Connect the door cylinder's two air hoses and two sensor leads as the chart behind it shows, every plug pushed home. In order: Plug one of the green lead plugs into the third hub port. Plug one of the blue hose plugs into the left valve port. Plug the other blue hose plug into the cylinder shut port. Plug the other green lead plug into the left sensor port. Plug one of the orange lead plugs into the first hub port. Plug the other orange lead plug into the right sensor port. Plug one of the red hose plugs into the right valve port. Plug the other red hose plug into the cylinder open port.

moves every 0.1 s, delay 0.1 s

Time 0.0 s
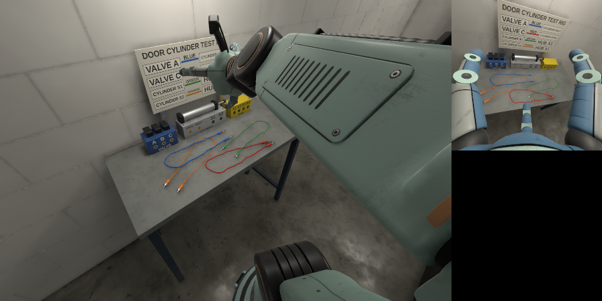C543 R495543369466536587594521527142t500418647i571541647m429541647e533519229

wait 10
R500496500
R500488500e501491500
R500482500e502482500
R498481501e503478501
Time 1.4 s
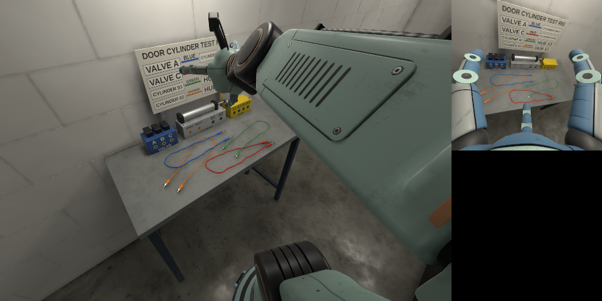C543 R495542369466536587594521527142t500418647i571541647m429541647e532519229

R498488502500500500500e503483501
R500496500500500500500e501492500
R502501498
hold
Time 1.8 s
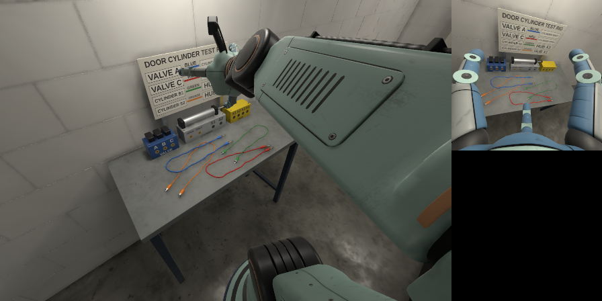C543 R494544370466536587594521527142t500418647i571541647m429541647e534520229

hold
hold
hold
B500498500
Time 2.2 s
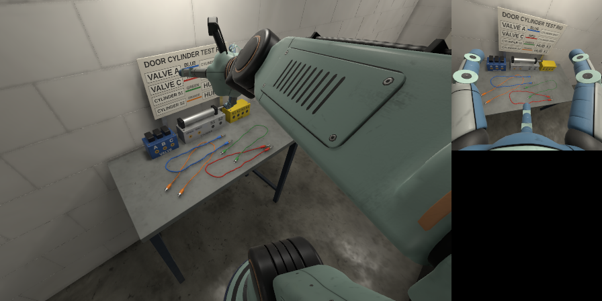C543 R495544369466536587594521528142t500418647i571541647m429541647e533520230

B500495500
R501500501 B500491500
B501486500
B501482500
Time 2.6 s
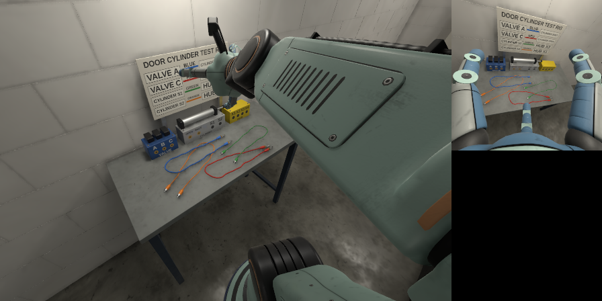C543 R495544370466536587594521527142t500418647i571541647m429541647e533519230

B501479500
B501476500
B501473500
B501471500
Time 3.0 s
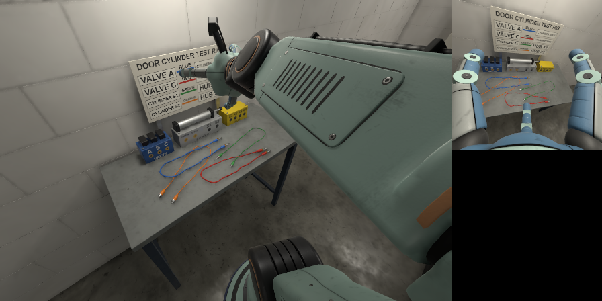C543 R495544370466536587594521527142t500418647i571541647m429541647e533519230

B501468500
B501466500
B501464500
B501463500
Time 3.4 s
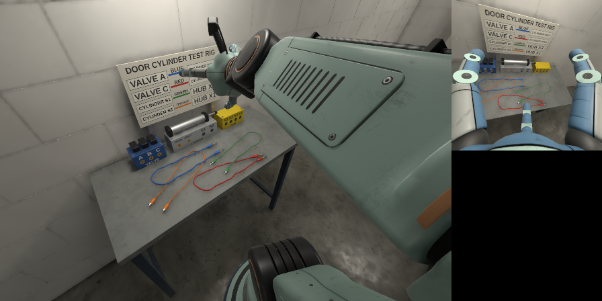C543 R495544370466536587594521527142t500418647i571541647m429541647e533519230

B502463500
B502463500
B501463500
B501463500
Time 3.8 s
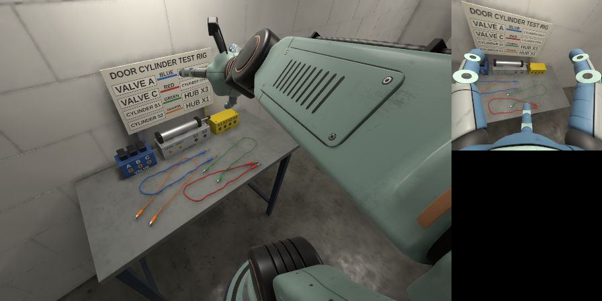C543 R495544370466536587594521527142t500418647i571541647m429541647e533519230

B501464500
B501466500
B501468500
B502470500
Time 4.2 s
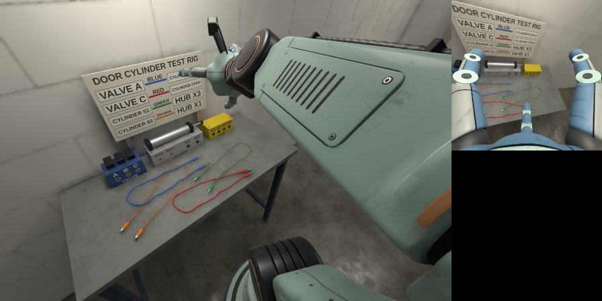C543 R495544370466536587594522527142t500418647i571541647m429541647e533520229

B501473500
B501476500
B501479500
B501482500
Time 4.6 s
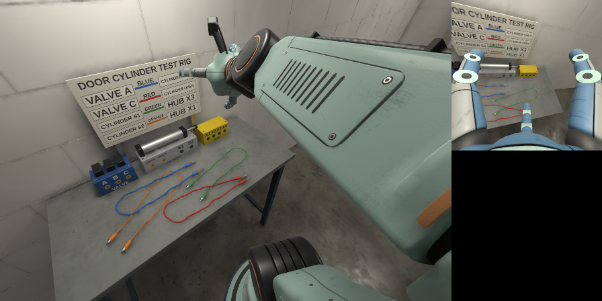C543 R495544370466536587594521527142t500418647i571541647m429541647e533520229

B500487500
B500491500
B500494500
hold
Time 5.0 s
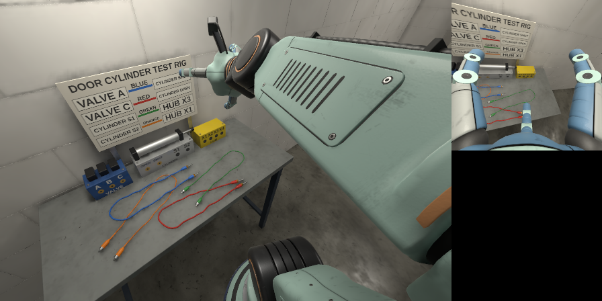C543 R495544370466536587594522527142t500418647i571541647m429541647e533520229

hold
hold
hold
hold
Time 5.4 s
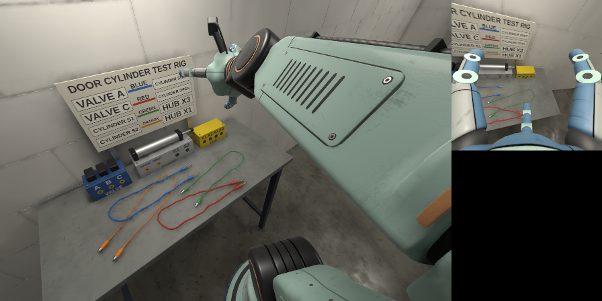C543 R495544370466536587594521527142t500418647i571541647m429541647e533519230

R493502497500497498500t500502500i498499500m502499500
R483504493500492495500t500512500i490494500m510494500
R471506487501486492500i490494500m510494500
R461509482501480489500t500510499i491495499m509495499
